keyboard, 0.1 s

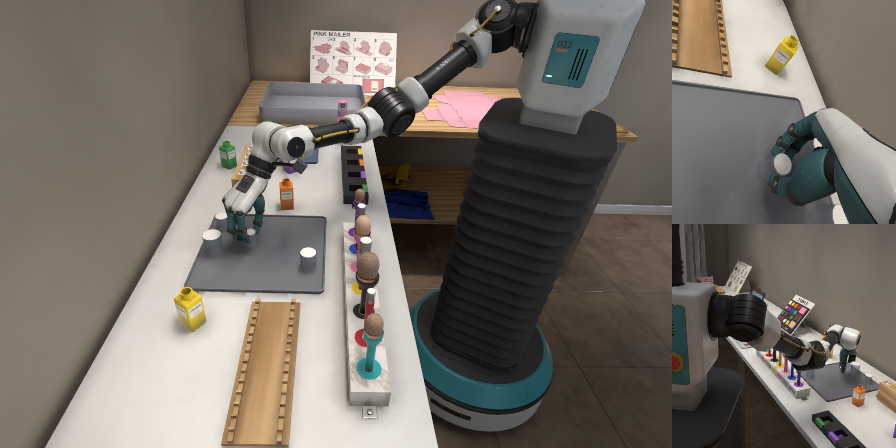R -182 564 765, 0 100 0, -61 0 -79, 20, tips 14 28 125, 25 62 126, 7 63 125, -10 40 61, -21 40 55. Base. Camera 620, 2 57 82, 100 -3 0

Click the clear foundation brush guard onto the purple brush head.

> d10 r11 x15 little 0 0 -2
